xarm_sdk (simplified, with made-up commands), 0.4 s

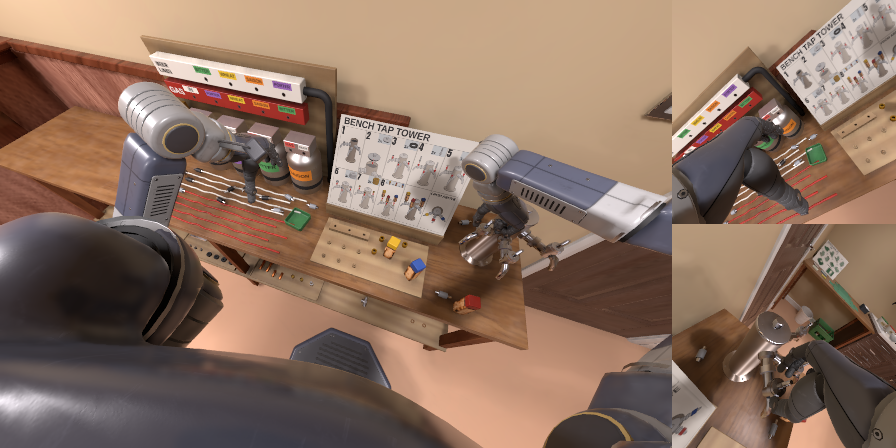R 520 -246 1013, 0 0 -100, 8 -100 0, 37, tips 15 21 124, 24 73 126, 6 73 125, -10 40 66, -21 39 59. L 382 295 1131, 0 0 -100, -100 0 0, 96, tips 15 12 123, 21 -106 124, 4 -106 125, -13 -107 122, -28 -104 102. Base. Camera 99 24 1507, 50 18 -85, 33 -94 0
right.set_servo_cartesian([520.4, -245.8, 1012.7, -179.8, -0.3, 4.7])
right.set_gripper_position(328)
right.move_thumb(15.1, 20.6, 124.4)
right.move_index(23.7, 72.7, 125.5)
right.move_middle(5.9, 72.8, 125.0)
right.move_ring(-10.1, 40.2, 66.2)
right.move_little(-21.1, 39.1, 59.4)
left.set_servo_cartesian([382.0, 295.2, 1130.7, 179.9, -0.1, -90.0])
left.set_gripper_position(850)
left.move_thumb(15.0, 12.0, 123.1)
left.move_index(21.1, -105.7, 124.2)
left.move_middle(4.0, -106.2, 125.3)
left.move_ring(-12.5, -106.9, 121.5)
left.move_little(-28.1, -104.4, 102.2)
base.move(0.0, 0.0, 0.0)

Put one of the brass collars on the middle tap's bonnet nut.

right.set_servo_cartesian([519.9, -236.7, 1060.8, -179.9, -0.3, 5.2])
right.set_gripper_position(148)
right.move_thumb(16.2, 36.3, 121.4)
right.move_index(22.7, 61.9, 123.5)
right.move_middle(5.9, 63.7, 123.0)
right.move_ring(-10.1, 40.2, 64.2)
right.move_little(-21.1, 39.1, 57.4)
left.set_servo_cartesian([381.8, 295.3, 1130.7, 179.9, 0.0, -90.0])
base.move(0.1, 0.0, 0.0)
